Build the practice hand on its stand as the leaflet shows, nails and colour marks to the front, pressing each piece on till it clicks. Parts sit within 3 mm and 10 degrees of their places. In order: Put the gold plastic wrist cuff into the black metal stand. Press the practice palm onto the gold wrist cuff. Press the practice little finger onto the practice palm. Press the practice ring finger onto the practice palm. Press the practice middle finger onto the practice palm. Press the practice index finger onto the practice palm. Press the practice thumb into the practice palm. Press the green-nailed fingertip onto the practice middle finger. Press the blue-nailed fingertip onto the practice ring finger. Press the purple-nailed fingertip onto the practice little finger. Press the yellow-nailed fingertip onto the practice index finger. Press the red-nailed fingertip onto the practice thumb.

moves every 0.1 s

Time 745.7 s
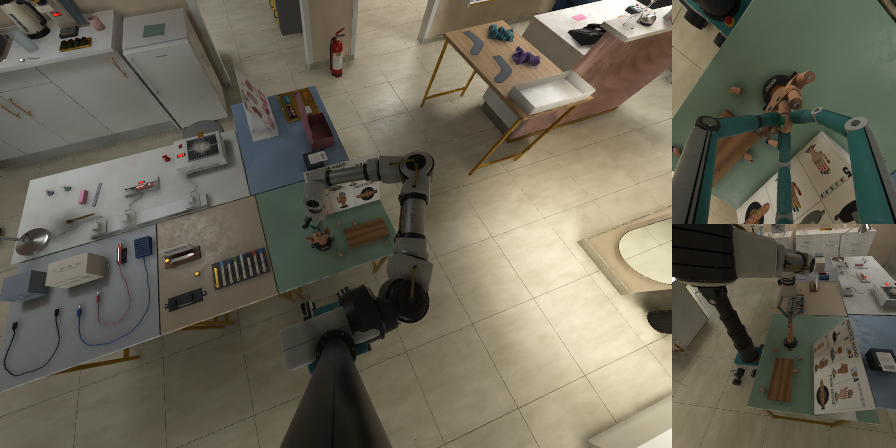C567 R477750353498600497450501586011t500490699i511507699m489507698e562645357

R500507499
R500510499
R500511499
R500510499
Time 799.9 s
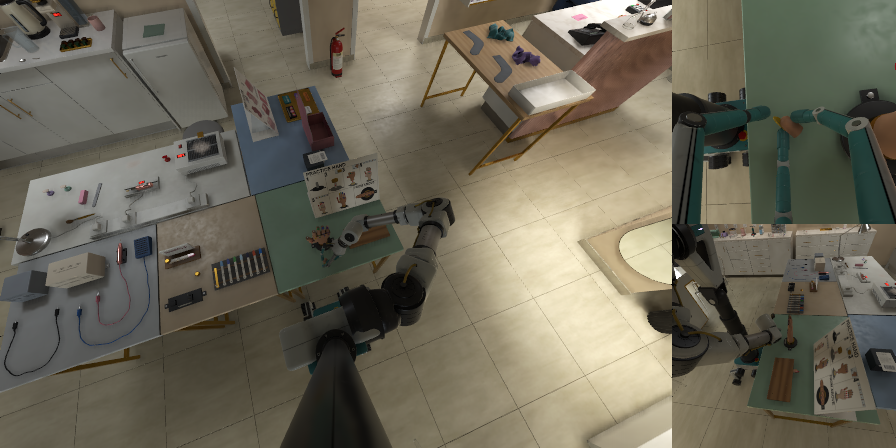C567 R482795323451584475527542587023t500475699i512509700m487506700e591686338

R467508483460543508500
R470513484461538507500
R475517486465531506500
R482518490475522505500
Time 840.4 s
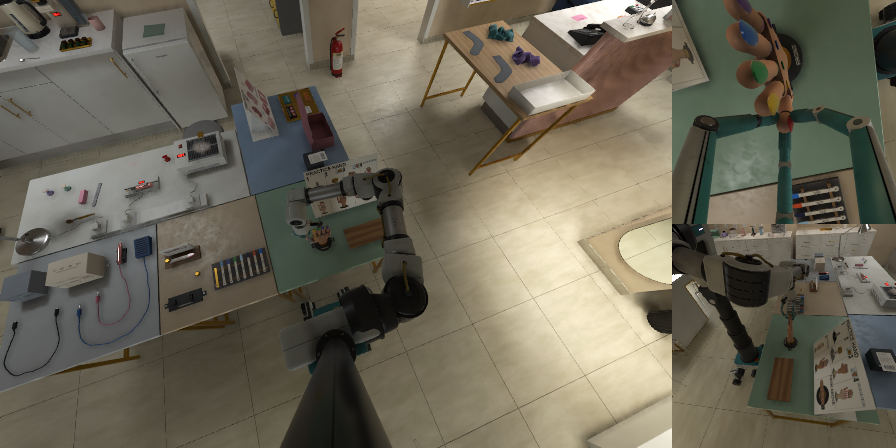C567 R462767349502600506454506411013t500488699i512507699m490507698e544667358

R500506499t500523491i468483485m530482485
R500508499500503500500i468483484m530482484
R500511499500503500500t500523491e500502500
R500511499500504500500m530481484e499505499
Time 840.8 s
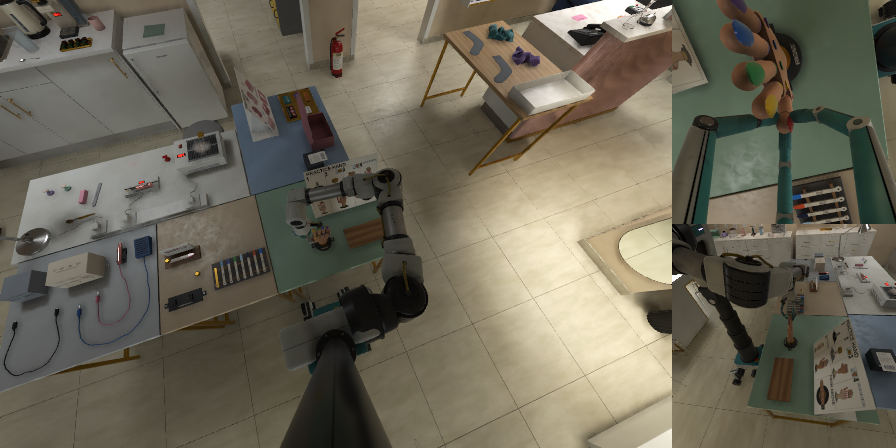C567 R462768349502600506452506413013t500488698i512507698m490507698e544668359

R500511499i468484485e499505499
R499508499
Rm529481485
hold
Rt500525489i469483485m529482485
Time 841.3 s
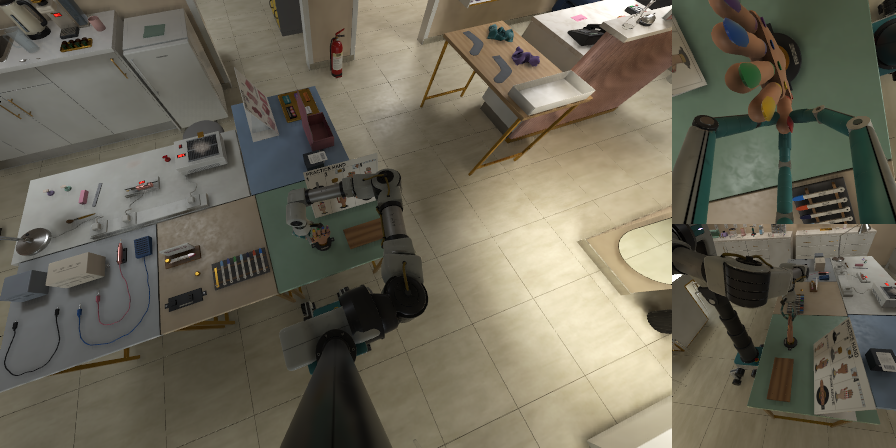C567 R462769349502600506450506414013t500488699i512507698m490507698e543668359

hold
hold
R500504499
R500501499
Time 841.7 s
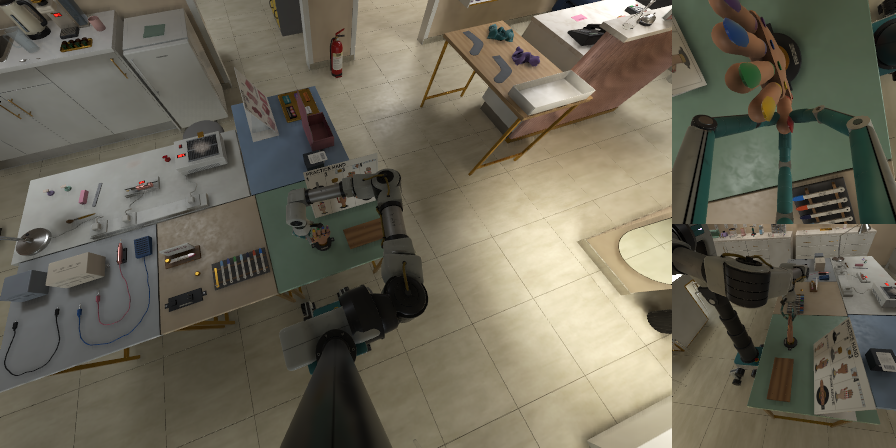C567 R462769349502600506450506414013t500488698i512506698m490507698e543668359

R500498499
R500496499
hold
R499497499
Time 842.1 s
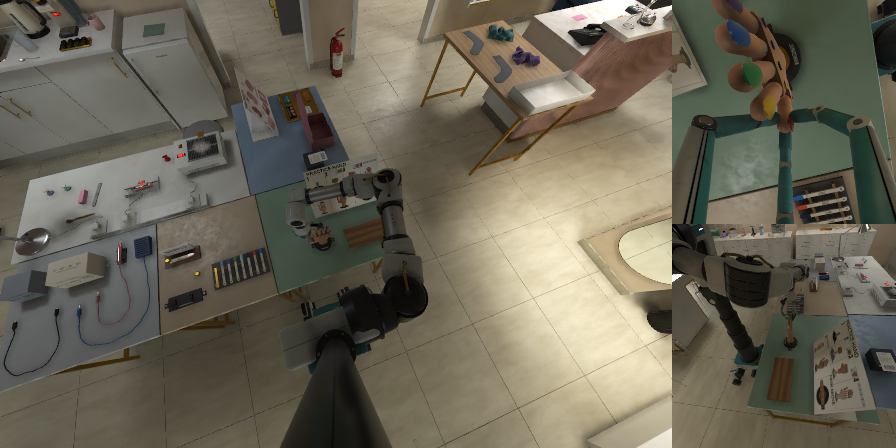C567 R463768348502600506450506414013t500488698i513507698m490508698e544668358

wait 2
R499499499t500512496i483491494m515490494
R499501499t500499500i499500500m500499500
Ri501500500m499500500
Rt500499500i501500500m499501500
Rt500499500i501501500m499501500
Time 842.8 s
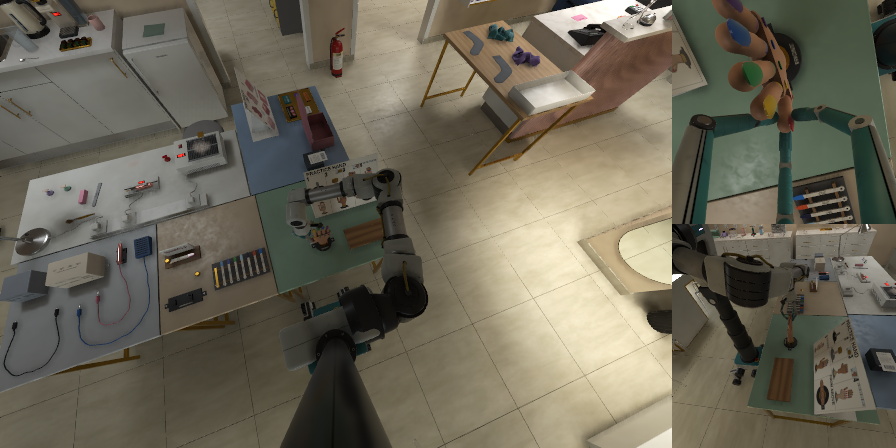C567 R462768349502600506450506414017t500486698i515508699m489509698e544668358

Rt500498500i501501500m498501500
Rt500496499i502502499m497501499
R500499498t500497500m498501500
Ri501501500m497501500
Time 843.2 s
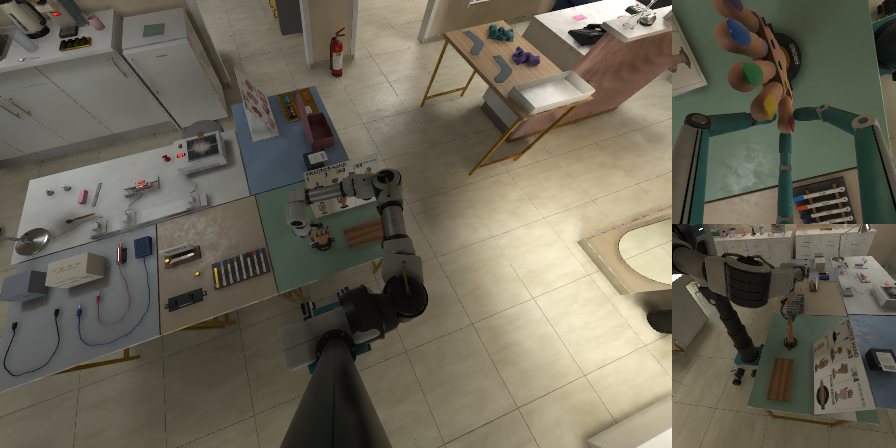C567 R463769348502600506450506414023t500483698i517510698m486510698e544668358

R500496498t500494501i505503501m493503501
R500490499t500487501i509505501m488505501
R499477499t500483501i513508500m485507501
R499462499t500484501i513508500m486507501
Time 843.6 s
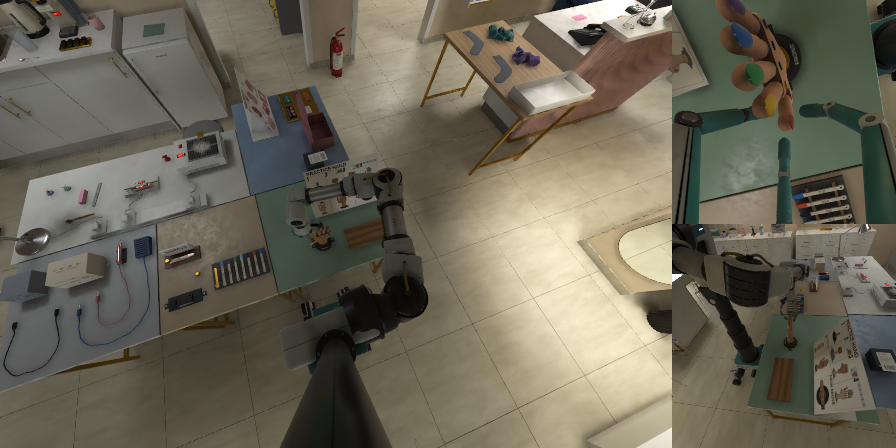C567 R463766348502600506450506414048t500469699i526515699m474515699e544667358

R499446499m491505500
R499434499e508465502
R500433498
R499442498
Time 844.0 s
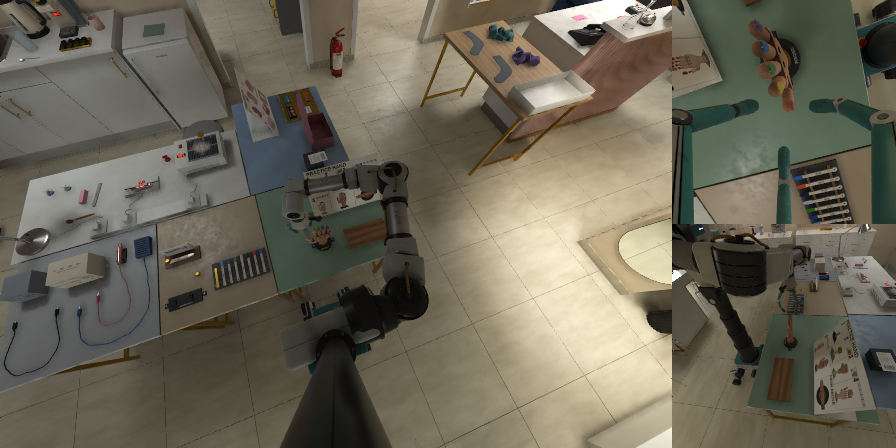C567 R463748349502600506450506414068t500460700i535520699m465520699e547657359

R500460498
R499477499
hold
hold
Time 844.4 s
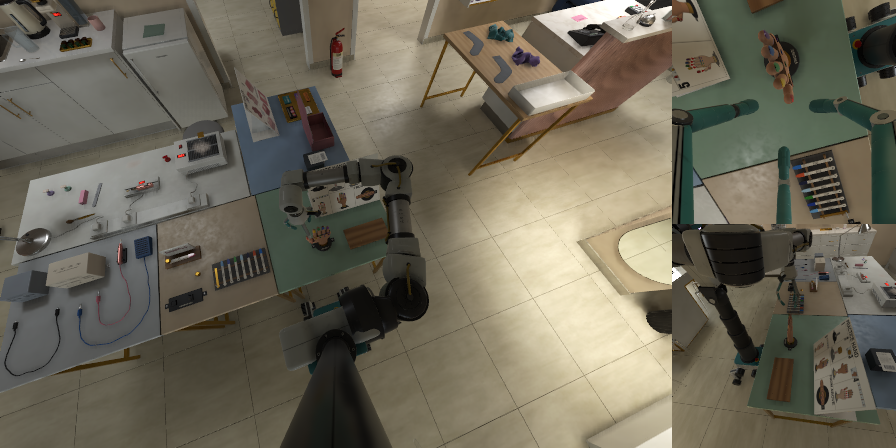C567 R463738349502600506450506414068t500460700i535520699m465520699e547652359

hold
hold
hold
hold
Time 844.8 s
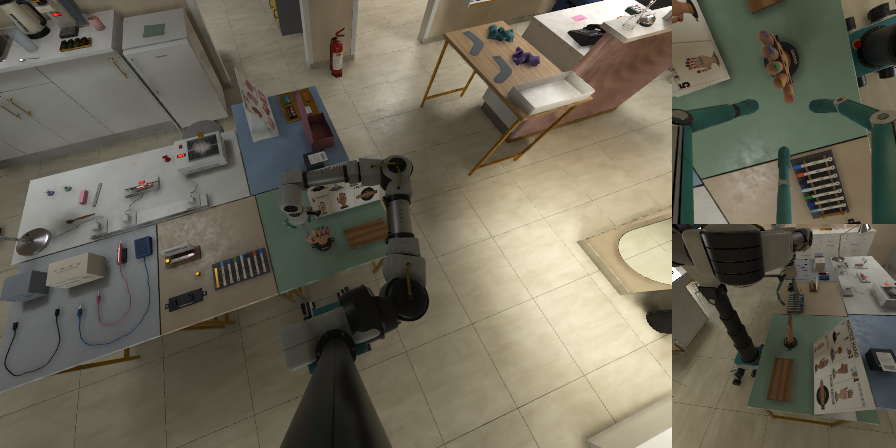C567 R463738348502600506450506414068t500460700i535520699m465520699e547652359

R499500498
hold
hold
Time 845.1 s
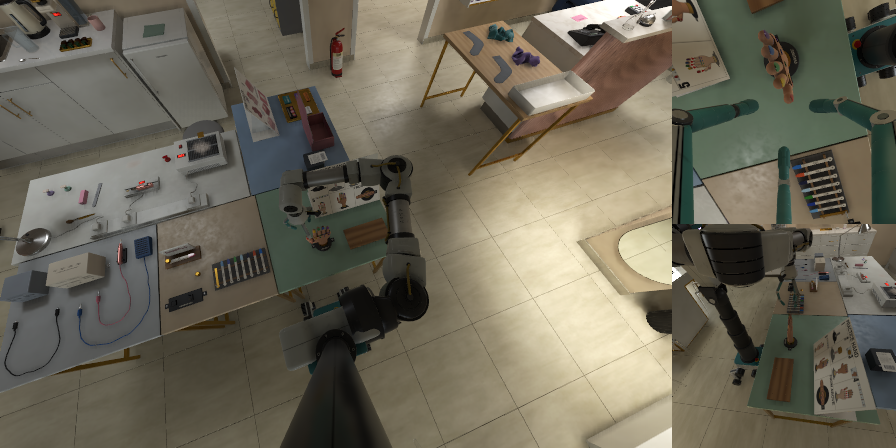C567 R463738348502600506450506414068t500460700i535520699m465520699e547652359

R499500498
done
